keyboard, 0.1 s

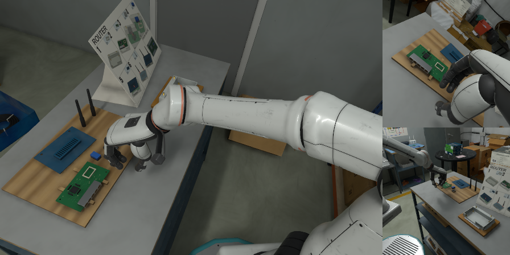R -110 633 410, 1 100 0, -97 1 26, 31, tips 22 41 176, 33 93 178, 9 94 177, -14 57 92, -30 55 83. Camera 726, 8 74 67, 99 -11 0

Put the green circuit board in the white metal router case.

> a20 f5 s10 e1 z6
